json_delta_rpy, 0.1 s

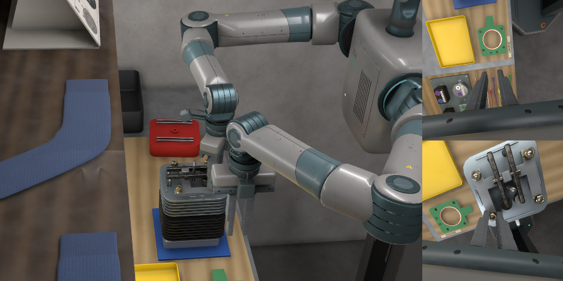R 496 52 238, 0 0 -100, -49 -87 0, 16. L 496 338 340, 0 0 -100, -100 0 0, 22. Base. Camera 796 1455 1394, -16 -80 -58, -99 15 6

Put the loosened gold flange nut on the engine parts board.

{"right": {"position": {"x": 0.0, "y": -1.0, "z": 0.0}, "rotation": {"roll": 0.0, "pitch": 0.0, "yaw": 11.9}, "grip": 0.00}}
